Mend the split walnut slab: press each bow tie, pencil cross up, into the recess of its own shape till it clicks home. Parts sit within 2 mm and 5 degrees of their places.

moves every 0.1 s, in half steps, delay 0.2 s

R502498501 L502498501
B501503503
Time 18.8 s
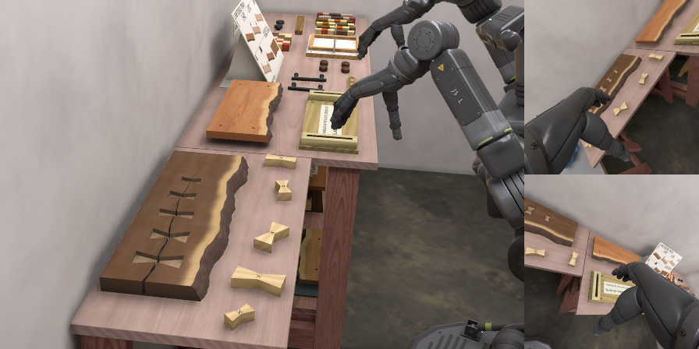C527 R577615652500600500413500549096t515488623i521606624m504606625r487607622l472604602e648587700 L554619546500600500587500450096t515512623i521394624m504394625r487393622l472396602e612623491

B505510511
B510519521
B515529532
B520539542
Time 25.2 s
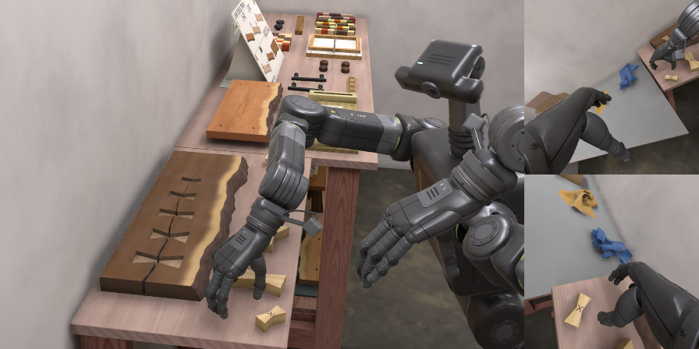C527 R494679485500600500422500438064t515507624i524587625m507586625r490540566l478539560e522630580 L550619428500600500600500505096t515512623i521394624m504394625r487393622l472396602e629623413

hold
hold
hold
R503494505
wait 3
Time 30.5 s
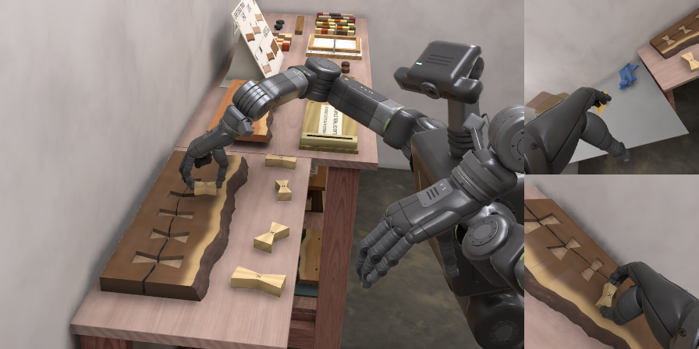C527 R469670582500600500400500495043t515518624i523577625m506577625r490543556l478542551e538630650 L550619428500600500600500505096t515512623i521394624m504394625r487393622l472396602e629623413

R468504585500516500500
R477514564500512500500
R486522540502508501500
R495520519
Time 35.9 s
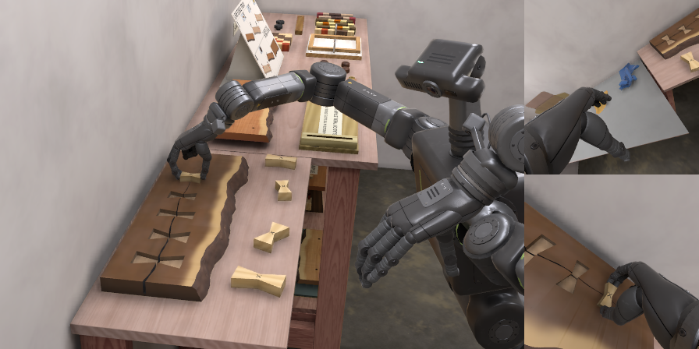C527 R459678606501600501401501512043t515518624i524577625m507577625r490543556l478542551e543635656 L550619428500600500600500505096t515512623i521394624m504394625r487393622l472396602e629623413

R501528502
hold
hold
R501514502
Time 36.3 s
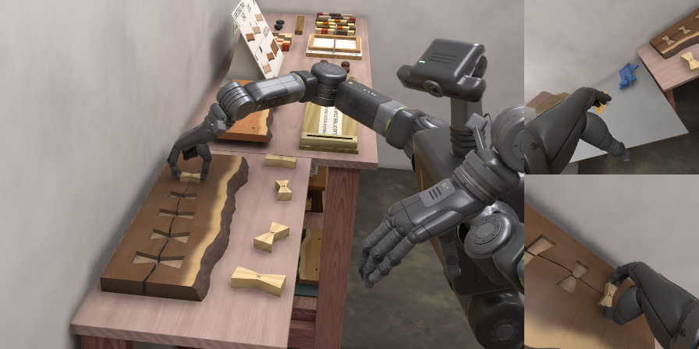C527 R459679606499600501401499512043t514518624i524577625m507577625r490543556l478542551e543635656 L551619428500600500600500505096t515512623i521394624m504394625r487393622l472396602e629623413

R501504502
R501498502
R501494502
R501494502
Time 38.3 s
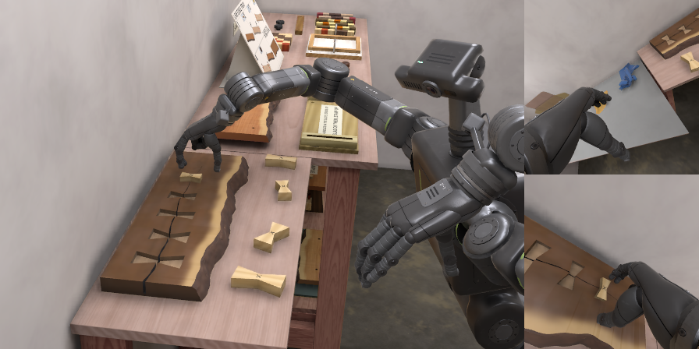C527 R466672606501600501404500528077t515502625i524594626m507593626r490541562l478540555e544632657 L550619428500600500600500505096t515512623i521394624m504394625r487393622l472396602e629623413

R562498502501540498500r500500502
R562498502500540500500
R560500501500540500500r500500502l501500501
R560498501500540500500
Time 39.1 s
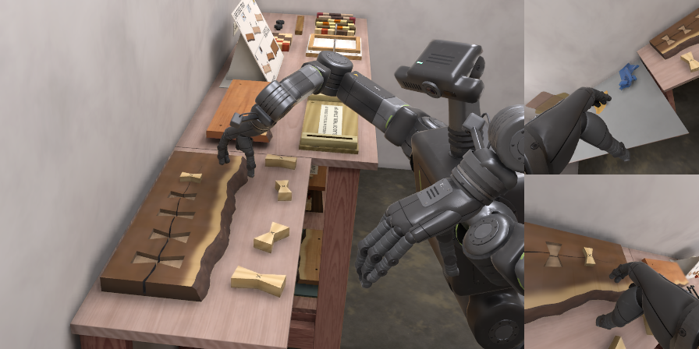C527 R489672606500600501431500573078t515500625i524594626m507593626r490541566l479540559e546628657 L550619428500600500600500505096t515512623i521394624m504394625r487393622l472396602e629623413

R560498501500540500500e504462485
R560500501500542500500e505462487
R560500501501540498500e506462485
R559502503501540498500e507464487
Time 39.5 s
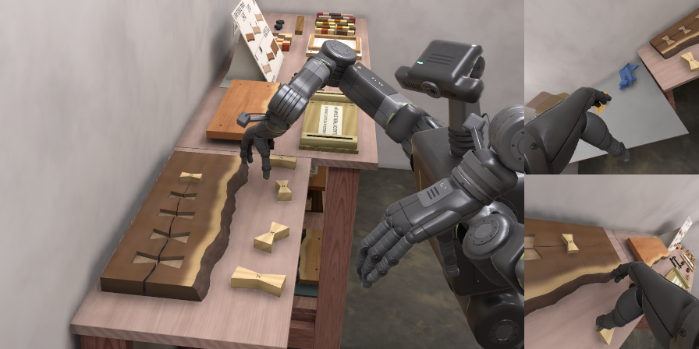C527 R501672606500600500453500588078t515500625i524594626m507593626r490541566l478539560e547621655 L550619428500600500600500505096t515512623i521394624m504394625r487393622l472396602e629623413

R557508502501538498500e506466485
R551516503500534500500e507470487
R541526500498526499500e506472485
R529532501498520499500e502480486
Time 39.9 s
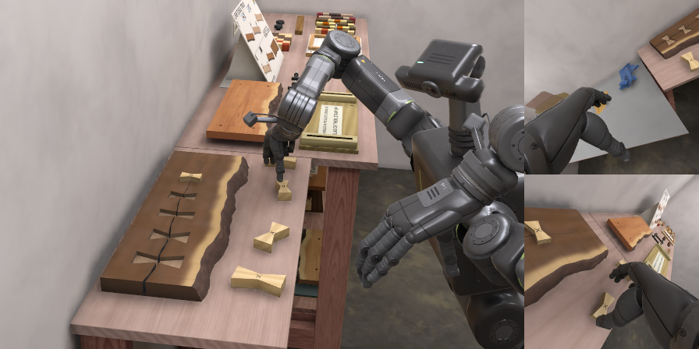C527 R512673606500600500478500597078t515500625i524594626m507593626r490541566l478539560e548614652 L550619428500600500600500505096t515512623i521394624m504394625r487393622l472396602e629623413

R516528502498512499500e499488489
R508520502
hold
hold
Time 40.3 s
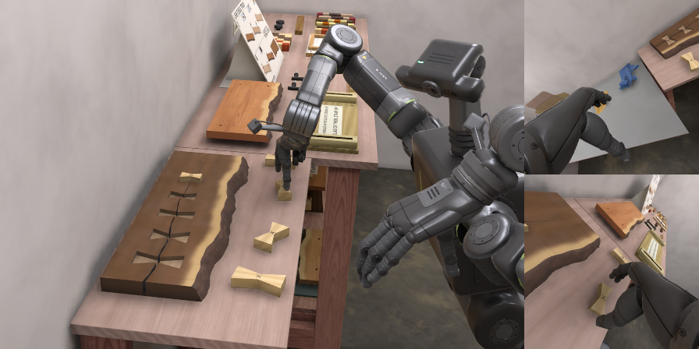C527 R517678606500600500490500599078t515500625i524594626m507593626r490541566l478539560e549609650 L550619428500600500600500505096t515512623i521394624m504394625r487393622l472396602e629623413

R499500502
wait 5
R499500502
hold
hold
hold
R501518502t500501500i500498500m500498500
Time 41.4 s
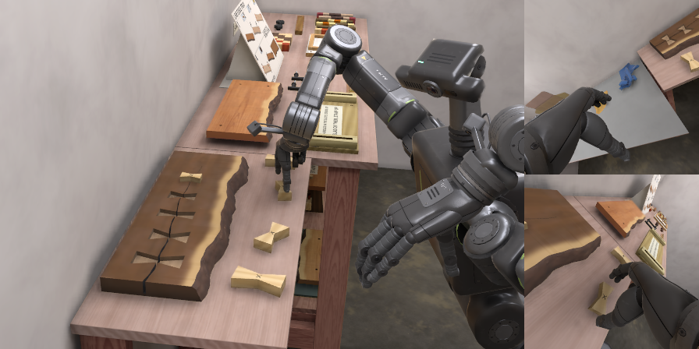C527 R516679606500600500489500599078t515500625i524594626m507593626r490541566l478539560e548610650 L550619428500600500600500505096t515512623i521394624m504394625r487393622l472396602e629623413

R501534502t500507500i500492500m500492500
R501536502t500510500i500489500m500489500
R499518502t500510500i500489500m500489500
R499506502t500509500i500496500m500495500
Rt501505500i500497500m500496499
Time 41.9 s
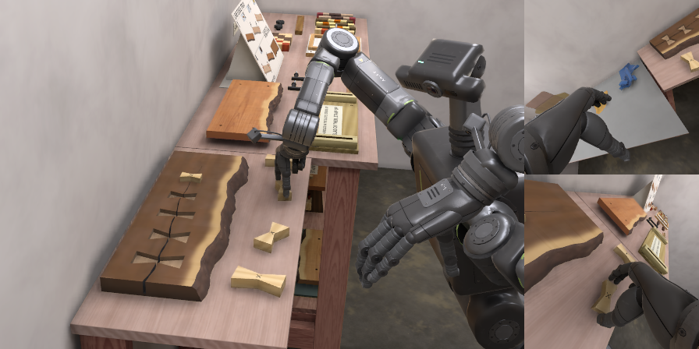C527 R517683606500600500489500599070t515504625i524589626m507588626r490541566l478539560e547612649 L550619428500600500600500505096t515512623i521394624m504394625r487393622l472396602e629623413

Rt502523497i499489499m499488497r500500497l500501498
Rt503540491i498480497m499480494l501500497
Rt504545488i498478496m499478493r500500497l501501497
R501490502t504546487i498475496m499475493r500500497l501501498
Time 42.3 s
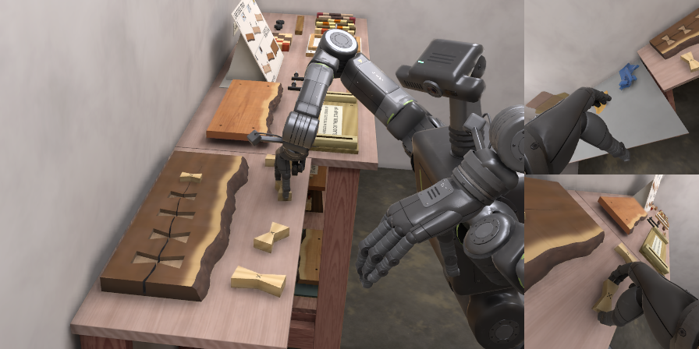C527 R516685606500600500489500599060t515509625i524583625m507583626r490541566l478539559e546612649 L550619428500600500600500505096t515512623i521394624m504394625r487393622l472396602e629623413

R501472502r500500497l501500498
R494450500500498500500r500500497l500500498
R483434495502490501500i498475495r500500497l500500498
R468436490502478501500
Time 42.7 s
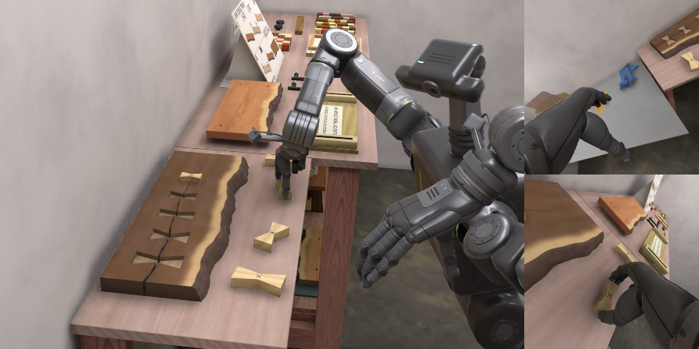C527 R516683607500600500489500599057t515510625i523582625m506582625r490541562l479540556e547612650 L550619428500600500600500505096t515512623i521394624m504394625r487393622l472396602e629623412

R452450485500468500500r500501497l500501498e505482489
R440470482500462500500e497490489
R437486481500458500500e493496488
R435494479500458500500t503547486m500476493r499501498l500501498
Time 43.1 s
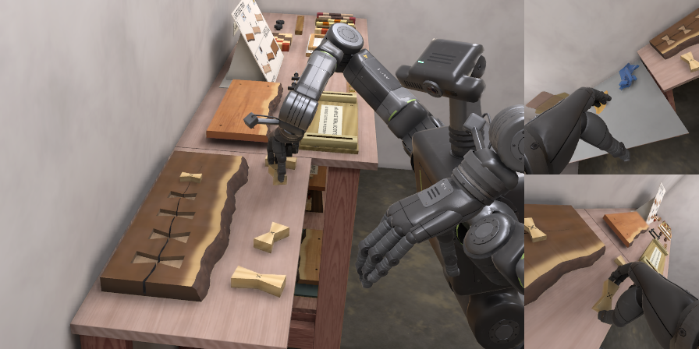C527 R512673605500600500480500598057t515510625i523582625m506582625r490541559l479540554e549608649 L550619428500600500600500505096t515512623i521394624m504394625r487393622l472396602e629623413

R437500481500458500500
R437498480499458502500
R439500482499458502500
R437498480499458502500
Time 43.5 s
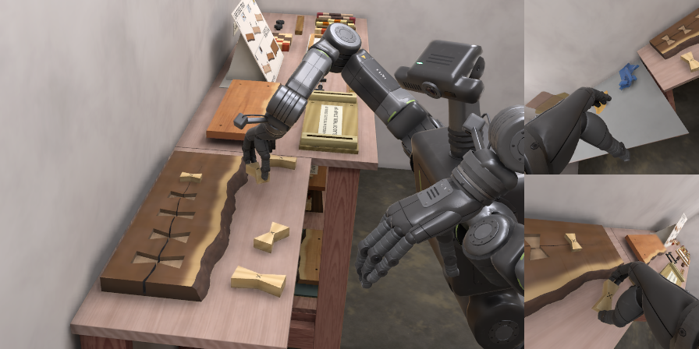C527 R498670601501600500452500588057t515510625i523582625m506582625r490542556l478542551e547608647 L550619428500600500600500505096t515512623i521394624m504394625r487393622l472396602e629623413

R437498481499458502500
R437498480498458501500
R437498481498458501500
R437500481500458500500e487510493
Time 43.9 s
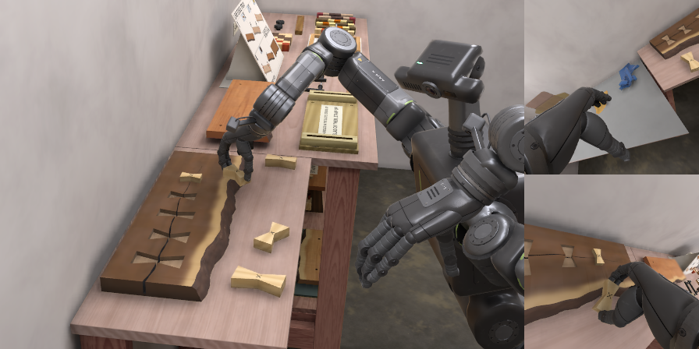C527 R486670597501600501429500571057t514510625i523582625m506582625r490542556l478542551e544611646 L550619428500600500600500505096t515512623i521394624m504394625r487393622l472396602e629623413

R437500481500458500500e487506488
R437498480499458502500e486510490
R439498480499458502500
R441500481499460502500
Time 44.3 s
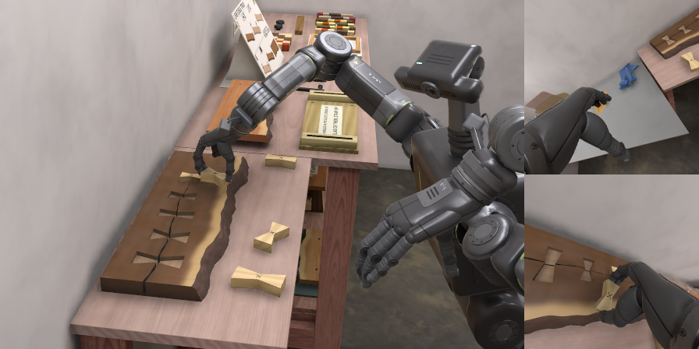C527 R473671592501600501413501548057t514510625i523582625m506582625r490542556l478542551e542613644 L550619428500600500600500505096t515512623i521394624m504394625r487393622l472396602e629623413

R444502483498462501500
R452506485498468501500
R463514490499476502500
R477520494500484500500
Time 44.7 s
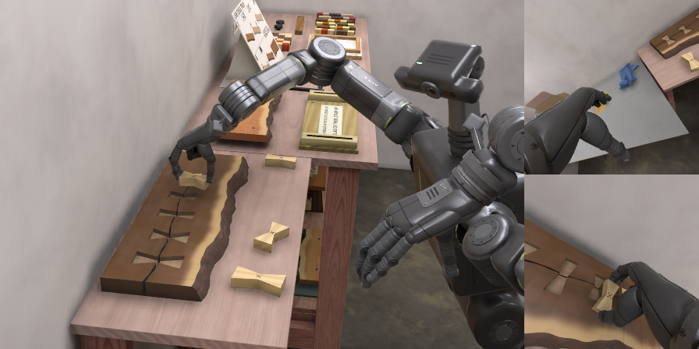C527 R462671588501600501403500523057t514510625i523582625m506582625r490542556l478542551e538616642 L550619428500600500600500505096t515512623i521394624m504394625r487393622l472396602e629623413

R490518497
R498512499
hold
R501500502499500502500
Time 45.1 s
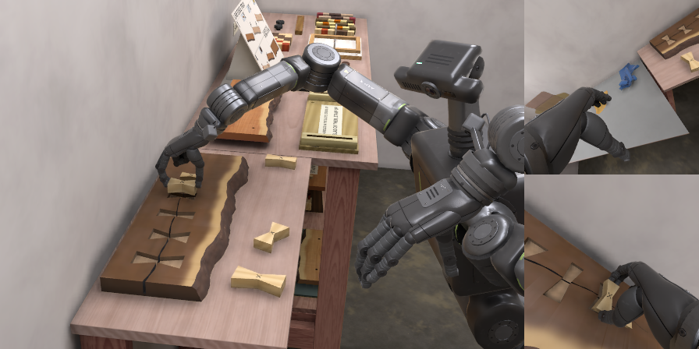C527 R456674587501600501401501512057t514510625i523582625m506582625r490542556l478542551e536619641 L550619428500600500600500505096t515512623i521394624m504394625r487393622l472396602e629623413

hold
hold
R502500501498500499500
R502500501496500499500
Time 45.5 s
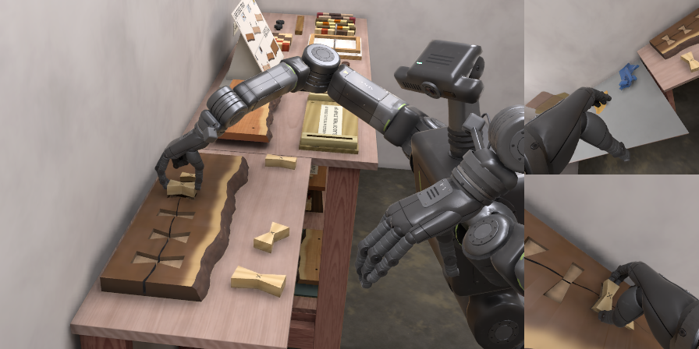C527 R456675587500600500401500511057t514510625i523582625m506582625r490542556l478542551e536620641 L550619428500600500600500505096t515512623i521394624m504394625r487393622l472396602e629623413

R502500501
R501500502
hold
hold
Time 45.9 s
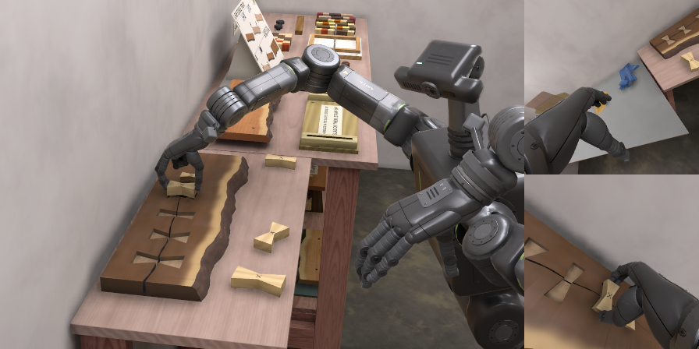C527 R456675586500600499401501511057t514510625i523582625m506582625r490542556l478542551e536620642 L550619428500600500600500505096t515512623i521394624m504394625r487393622l472396602e629623413

hold
R502500501
R502502501
R502506501501498498500
R501508502
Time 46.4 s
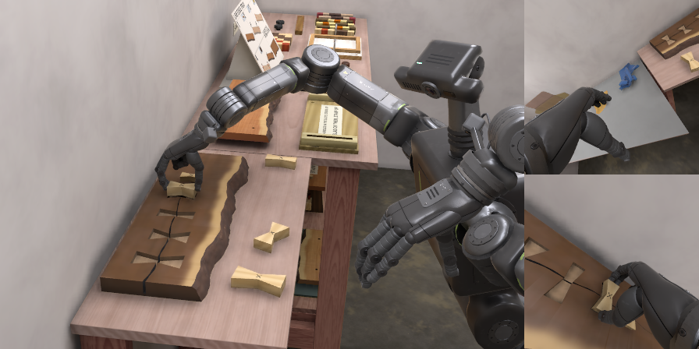C527 R456676586500600499401501511057t514510625i523582625m506582625r490542556l478542551e536620642 L550619428500600500600500505096t515512623i521394624m504394625r487393622l472396602e629623413

R501512502500500500500t502546486r500501500
R501514502
hold
hold
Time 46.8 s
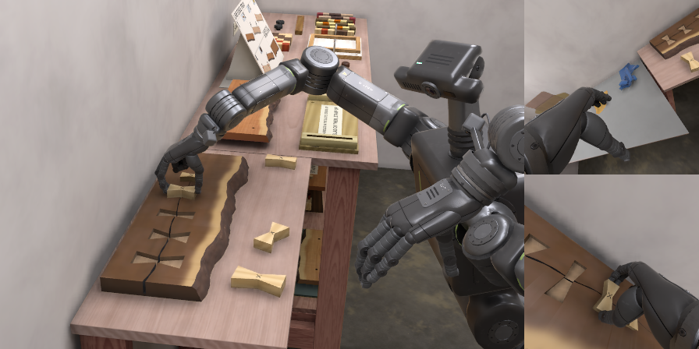C527 R456678586501600499401501511057t514510624i523582625m506582625r490542556l478542551e535621641 L550619428500600500600500505096t515512623i521394624m504394625r487393622l472396602e629623413

R503500503
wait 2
R501510502
R503518503
R503524503
R503528503
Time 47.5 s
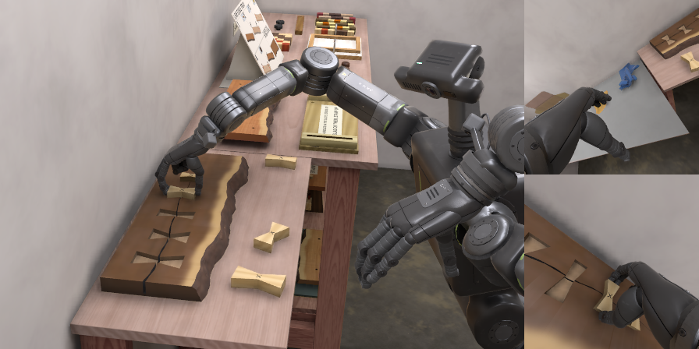C527 R456679586501600499401501511057t513509624i523582625m506582625r490543556l478542551e535622641 L550619428500600500600500505096t515512623i521394624m504394625r487393622l472396602e629623413

hold
Rt506546487
R503514503
R503504503
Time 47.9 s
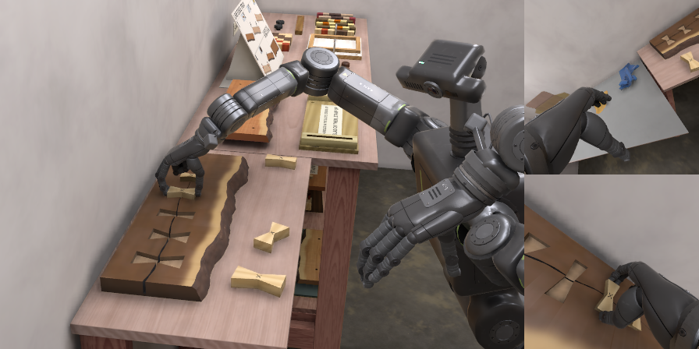C527 R456679586499600499401500511057t513509624i523582625m506582625r490543556l478542551e535622642 L551619428500600500600500505096t515512623i521394624m504394625r487393622l472396602e629623413

R503498503
R503494503
R503494503
hold
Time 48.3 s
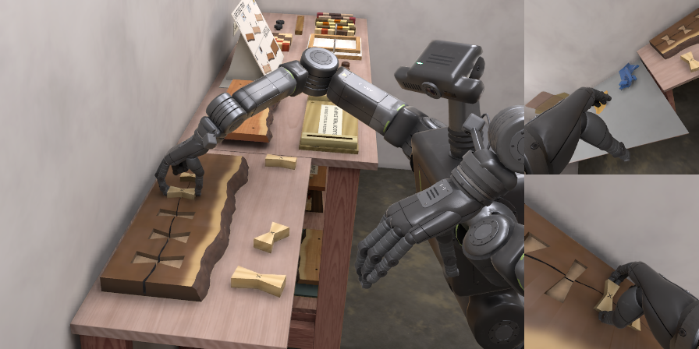C527 R456679586501600499401501511057t514509624i523582625m506582625r490543556l478542551e535622642 L550619428500600500600500505096t515512623i521394624m504394625r487393622l472396602e629623413

hold
R503496503t502525497i499488499m500487498
R503498503t500499500i500499500m500499500
Ri500501500m500501500
R502496501t500499500i500501500m500501500
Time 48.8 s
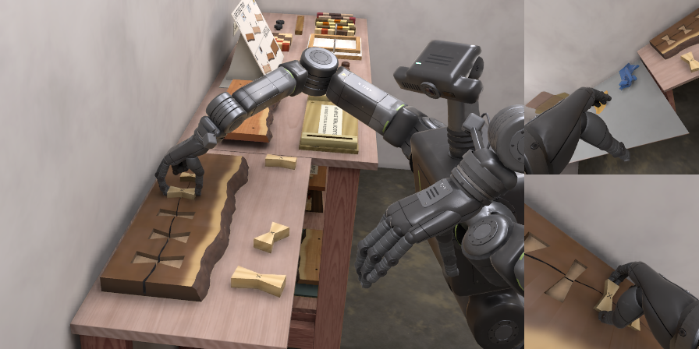C527 R456679586501600499401501511058t514509624i524582625m507582625r490543556l478542551e535622642 L550619428500600500600500505096t515512623i521394624m504394625r487393622l472396602e629623413

R503482503t500499500i500501500m500501500
R507466506t500498500i500502500m500502500
R523458523t500493500i500508500m500508500r500499504l500499503e524476519
R543466542t501490500i500513500m500513500e539482541
